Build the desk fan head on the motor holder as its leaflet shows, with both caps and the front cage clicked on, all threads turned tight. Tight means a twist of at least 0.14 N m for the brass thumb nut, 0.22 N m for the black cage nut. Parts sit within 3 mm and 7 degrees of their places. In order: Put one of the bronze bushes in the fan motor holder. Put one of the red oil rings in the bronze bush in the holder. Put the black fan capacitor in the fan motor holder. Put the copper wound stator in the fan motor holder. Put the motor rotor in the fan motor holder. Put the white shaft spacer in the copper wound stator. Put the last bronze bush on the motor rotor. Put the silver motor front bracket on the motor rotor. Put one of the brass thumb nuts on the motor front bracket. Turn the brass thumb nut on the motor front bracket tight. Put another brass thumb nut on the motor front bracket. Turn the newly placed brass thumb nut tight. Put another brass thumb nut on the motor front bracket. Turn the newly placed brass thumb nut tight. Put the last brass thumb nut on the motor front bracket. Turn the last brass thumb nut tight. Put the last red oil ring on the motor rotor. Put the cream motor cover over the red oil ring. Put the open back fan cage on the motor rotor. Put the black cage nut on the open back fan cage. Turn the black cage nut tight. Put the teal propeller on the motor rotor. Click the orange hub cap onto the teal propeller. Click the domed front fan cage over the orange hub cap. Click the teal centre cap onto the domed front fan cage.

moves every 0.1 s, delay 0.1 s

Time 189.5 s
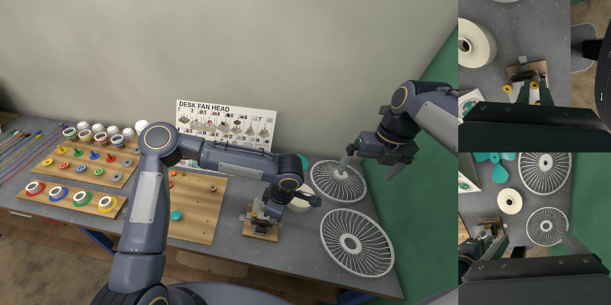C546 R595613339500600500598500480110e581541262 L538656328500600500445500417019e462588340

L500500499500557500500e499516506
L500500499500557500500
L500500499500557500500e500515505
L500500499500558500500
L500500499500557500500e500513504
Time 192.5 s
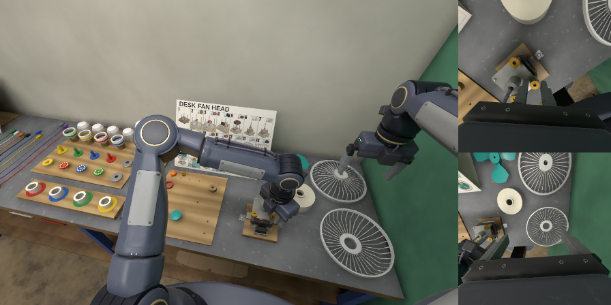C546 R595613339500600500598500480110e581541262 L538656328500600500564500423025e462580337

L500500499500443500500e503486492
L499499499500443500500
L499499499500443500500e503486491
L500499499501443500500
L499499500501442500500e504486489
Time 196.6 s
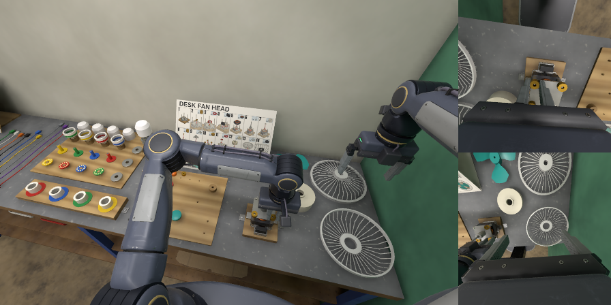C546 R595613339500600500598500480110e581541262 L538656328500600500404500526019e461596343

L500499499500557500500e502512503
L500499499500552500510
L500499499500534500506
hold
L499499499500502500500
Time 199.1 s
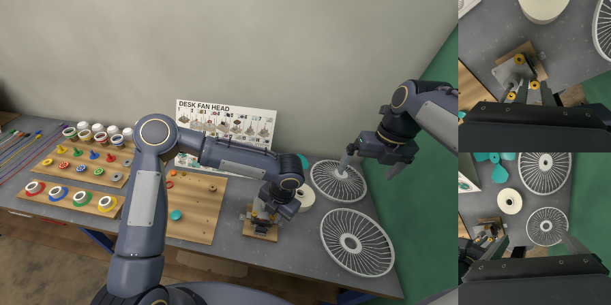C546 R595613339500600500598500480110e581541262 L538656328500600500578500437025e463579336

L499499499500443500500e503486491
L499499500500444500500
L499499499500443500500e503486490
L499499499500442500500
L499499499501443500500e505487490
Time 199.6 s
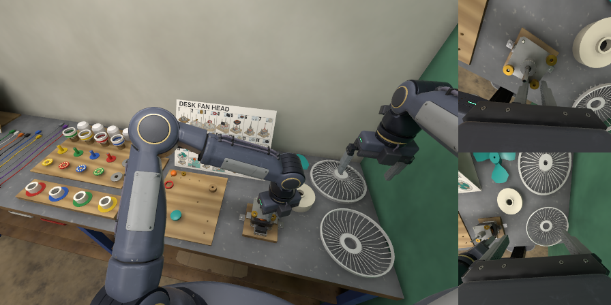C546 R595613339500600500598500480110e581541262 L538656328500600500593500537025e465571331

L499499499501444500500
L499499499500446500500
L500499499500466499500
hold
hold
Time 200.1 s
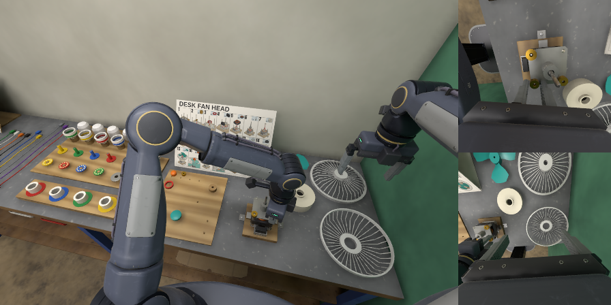C546 R595613339500600500598500480110e581541263 L538656328500600500537500593025e467564325

L499500500500500500475
hold
L499499499
hold
hold
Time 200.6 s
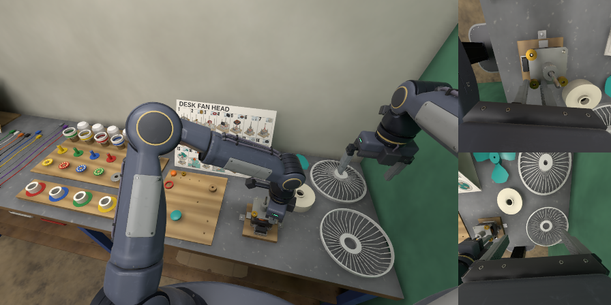C546 R595613339500600500598500480110e581541263 L538656328500600500536500593020e467564325

hold
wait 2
L499500500500523500500e497509508
L499500500500547500500
L499500500500557500500e494516514
L499500500500557500500
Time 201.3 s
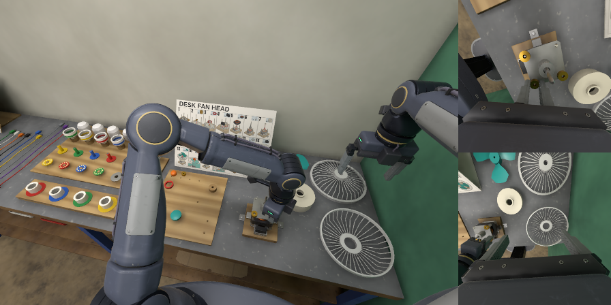C546 R595613339500600500598500480110e581541263 L538656328500600500565500576018e466566327

L499500500500557500500e495517513
L499500500500556500500
L500500500500556500500e496517511
L500500500500557500500
L500500499500556500500e497517510
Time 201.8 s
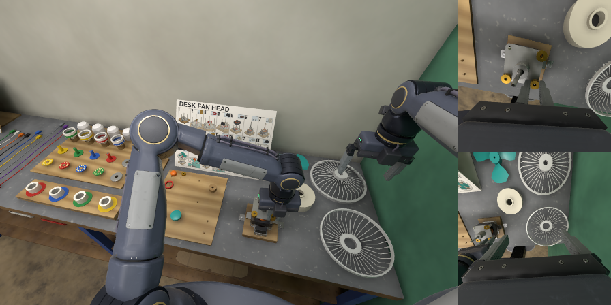C546 R595613339500600500598500480110e581541263 L538656328500600500598500482018e463574333

L500500499500557500500
L499500499500557500500e497517510
L499500499500556499500
L499500499500557500500e498516508
L499500499500556500500
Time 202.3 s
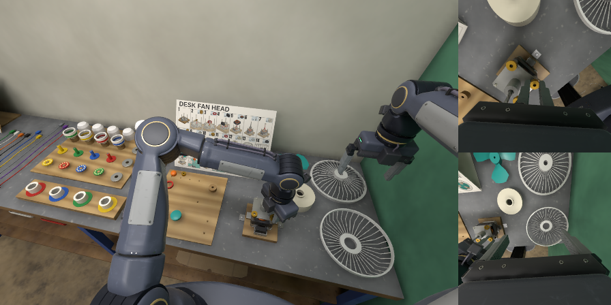C546 R595613339500600500598500480110e581541262 L538656328500600500534500406018e462583338

L499500499500557500500e499516507
L499500499500557500500
L499500499500556500500e499515506
L499500500500557500500
L499500500500557500500e500515505
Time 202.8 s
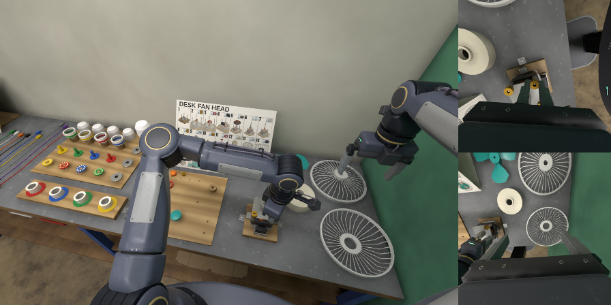C546 R595613339500600500598500480110e581541263 L538656328500600500436500423018e461590341

L499500500500557500500
L500500500500558500500e500516505
L500500500500556500500
L500500500500556500500e501512503
L500500500500556500500
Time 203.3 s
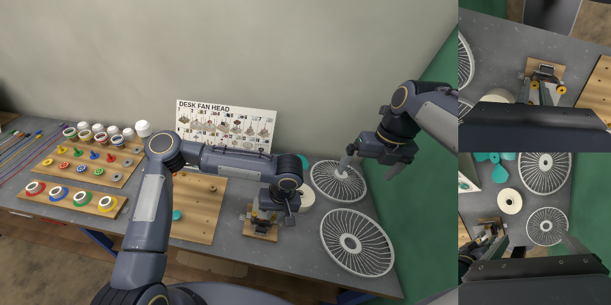C546 R595613339500600500598500480110e581541263 L538656328500600500401500517018e462597343

L500500500500557500500e501512503
L500500500500553500510
L500500500500534499507
hold
hold
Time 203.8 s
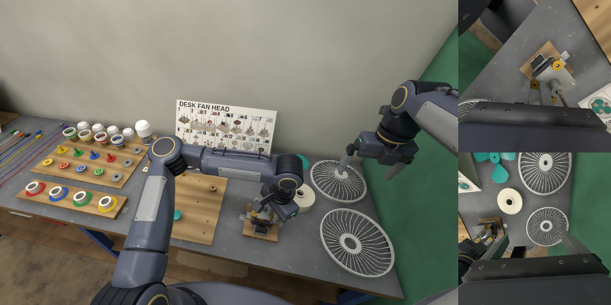C546 R595613339500600500598500480110e581541263 L538656328500600500453500588018e462602345

L500500499500500500500
hold
L499499499500496500500
L499499499500476500500e499499500
L499499499500456500500
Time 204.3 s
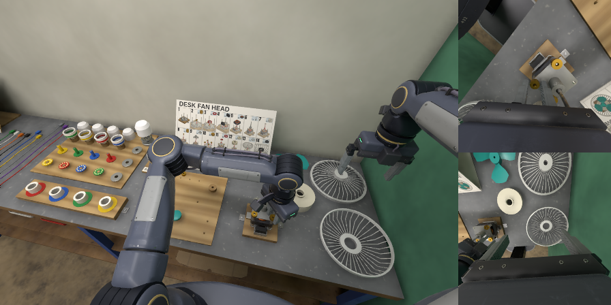C546 R595613339500600500598500480110e581541262 L538656328500600500452500588025e462602344

L500499499500445500500e499491498
L500499499501444500500
L499499499501442500500e499489497
L499499499500442500500
L499500499500443500500e500490497
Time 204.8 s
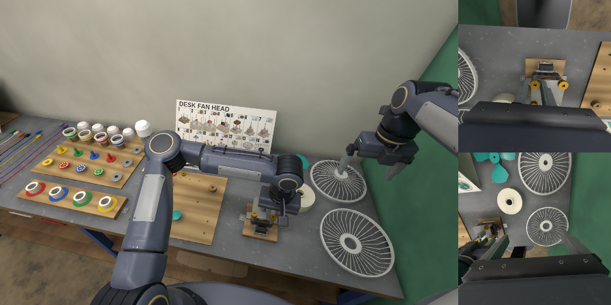C546 R595613339500600500598500480110e581541262 L538656328500600500401500514025e462597343

L500499499500444500500
L499499499500444500500e500490497
L499499500500444500500
L499500499500444500500e500489496
L500499499500443500500
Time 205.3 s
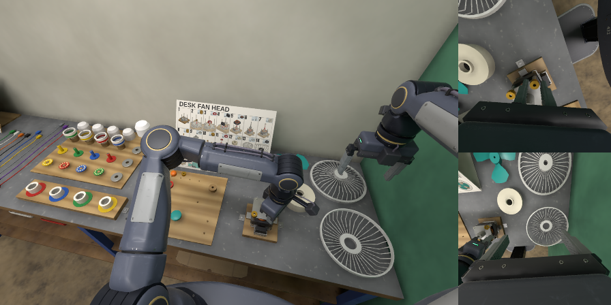C546 R595614339500600500598500480110e581541262 L538657328500600500438500421025e461590341

L500499499500443500500e501487494
L499499500500444500500
L499500499500444500500e501487494
L499499499500444500500
L499499499500443500500e501487493
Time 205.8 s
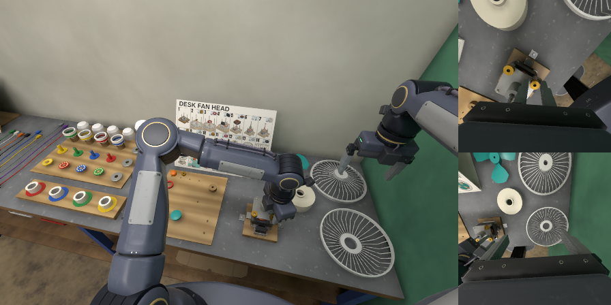C546 R595613339500600500598500480110e581541262 L538656328500600500537500407025e462583338

L499499499500444500500
L499499499500442500500e503486492
L500499499501443500500
L500500499501443500500e504486491
L499499499500443500500
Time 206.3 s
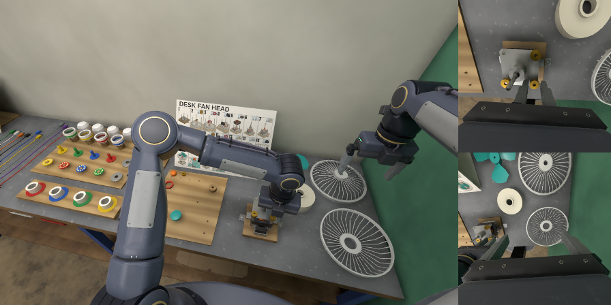C546 R595613339500600500598500480110e581541262 L538656328500600500599500485025e464574333

L498499500500443499500e503487490
L499499500500443499500
L499500499500444500500e505487490
L500499499500448500500
L500499499500467500500
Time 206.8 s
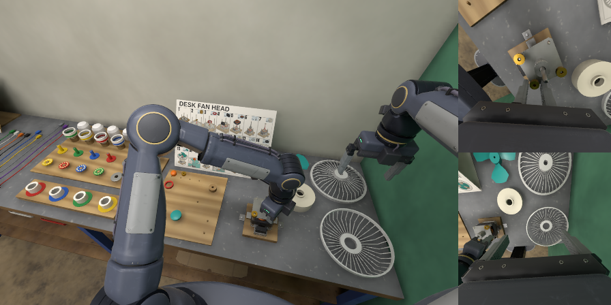C546 R595613339500600500598500480110e581541263 L538656328500600500562500578025e466567328

hold
hold
L499500499500500500475
hold
hold
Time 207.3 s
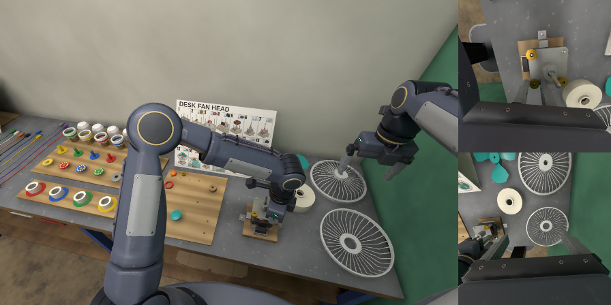C546 R595613339500600500598500480110e581541263 L538656328500600500536500593025e467565326

hold
hold
hold
L499499500500523499500e496508507
L499499500500547499500
L499499500500557500500e493516513
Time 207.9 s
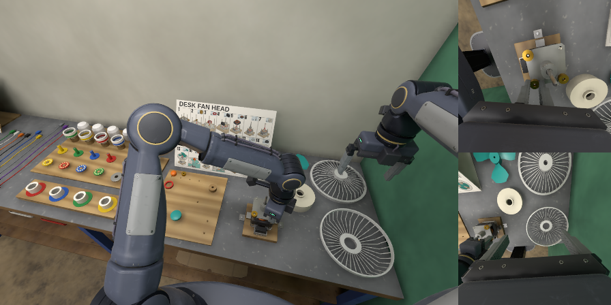C546 R595613339500600500598500480110e581541263 L538656328500600500556500583018e467566327

L499499500500557500500
L499499500500556500500e495516512
L499499500500557500500
L500499500500556500500e496516511
L500499500500556499500
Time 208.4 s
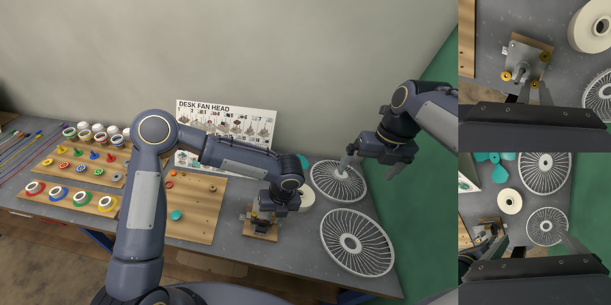C546 R595613339500600500598500480110e581541263 L538656328500600500600500493018e464573333

L500499500500557499500e496517510
L500499500500556500500
L500499500500558500500e497517509
L500499500500557499500
L500499500500557499500e498516508
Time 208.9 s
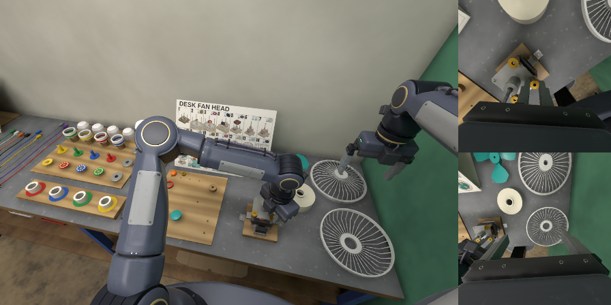C546 R595613339500600500598500480110e581541263 L538656328500600500543500410018e462581337

L500499500500556500500
L500499499500556500500e499516507
L500499499500556500500
L500499499500556500500e500516506
L500499499500557500500
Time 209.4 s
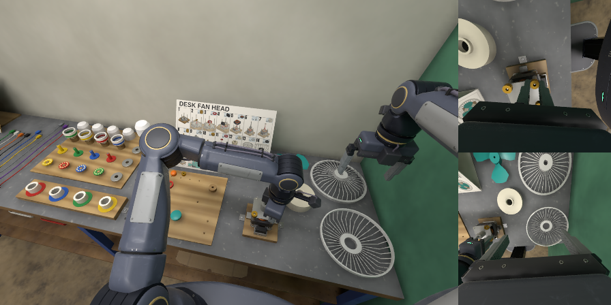C546 R595613339500600500598500480110e581541262 L538656328500600500444500417018e461589341

L500499499500557500500e500514505
L500499499500557500500
L500499499500556500500e500513504
L500499499500556500500
L500499499500558500500e501513503
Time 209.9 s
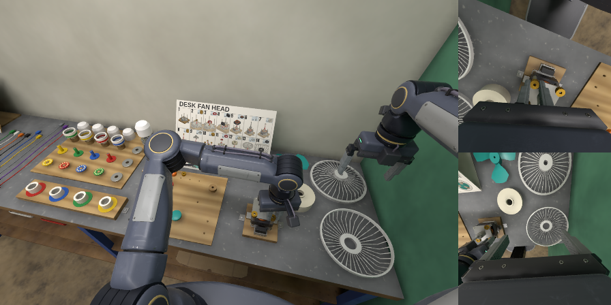C546 R595614339500600500598500480110e581541262 L538657328500600500400500505018e461596343

L500499499500557500500
L499499499500557500500e501513503
L499499499500554500510
L499499499500534500507
hold
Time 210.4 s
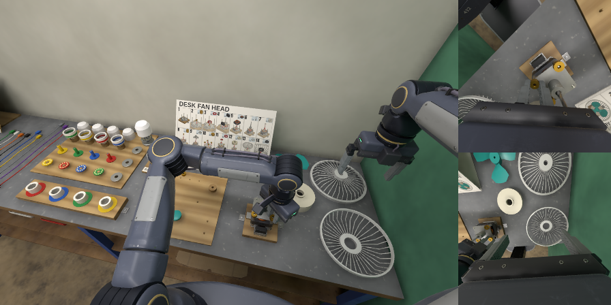C546 R595613339500600500598500480110e581541262 L538657328500600500450500587019e462602345

hold
L499500499500496500500
L499500499500478500500e500500500
L499499499500459500500
L500499499500450500500
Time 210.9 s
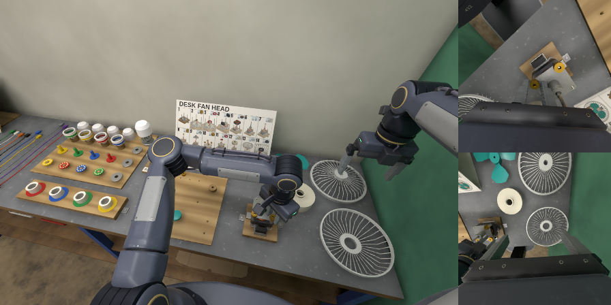C546 R595613339500600500598500480110e581541262 L538657328500600500436500577025e462602345

L500499499500446500500e499491498
L499500499500446500500
L499499499500447500500e499492498
L499499499500446500500
L500499500500446500500
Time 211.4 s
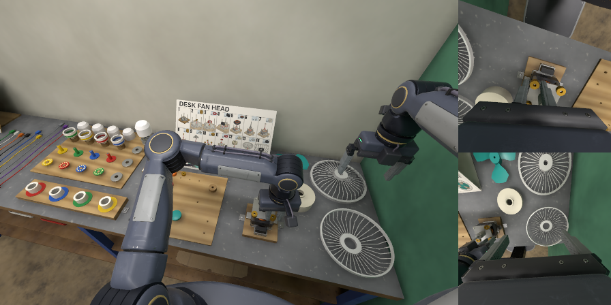C546 R595613339500600500598500480110e581541262 L538656328500600500400500491025e462597343

L500499499500447500500e499490497
L499499499500446500500
L499500499500447500500e499489496
L499499499500447500500
L499499499500447500500e500489496
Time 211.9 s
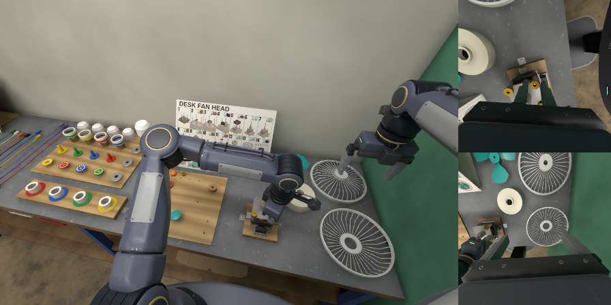C546 R595613339500600500598500480110e581541262 L538656328500600500453500412025e461590341

L499499500500446500500
L499500499500447500500e501488495
L500499499500447500500
L500499499500447500500e502487494
L499499500500446500500
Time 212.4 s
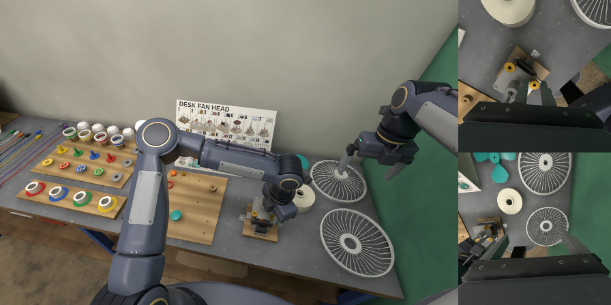C546 R595613339500600500598500480110e581541262 L538656328500600500547500412025e462583338

L499499499500446500500e501488493
L499499499501446500500
L499500499500447500500e502487492
L499499499500447500500
L499499499500448500500e503488492
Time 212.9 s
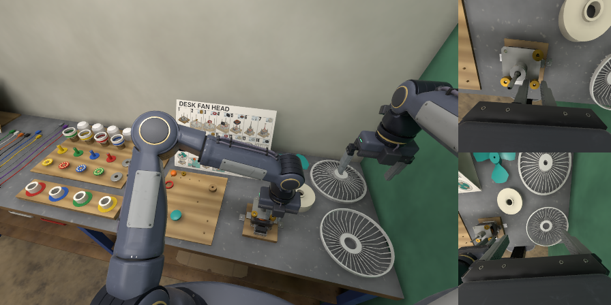C546 R595613339500600500598500480110e581541262 L538656328500600500599500490025e463575334

L500499499501450499500
L499500499500469499500
L499499500500488500500
hold
L500499499500500500476
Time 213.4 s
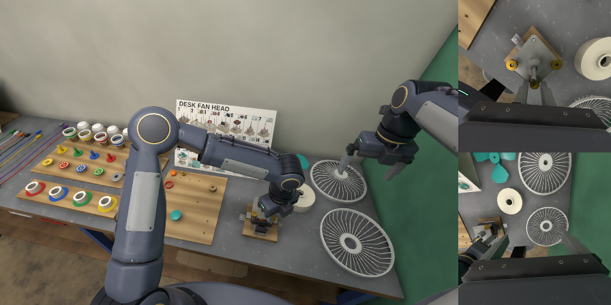C546 R595613339500600500598500480110e581541262 L538656328500600500589500546025e465570330

hold
hold
hold
hold
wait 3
L499500500500522500500e497508506
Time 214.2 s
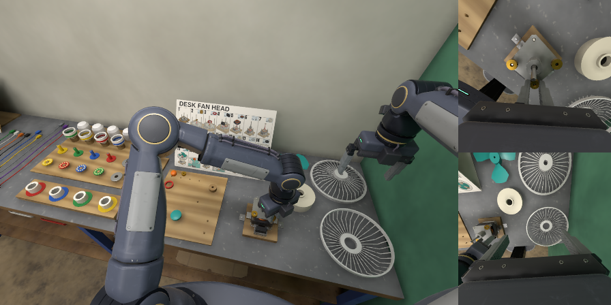C546 R595613339500600500598500480110e581541263 L538656328500600500589500546018e465570330

L499500500500543500500
L499500500500553500500e496516511
L500500500500553500500
L500500500500552499500e496516510
L500500500500553499500
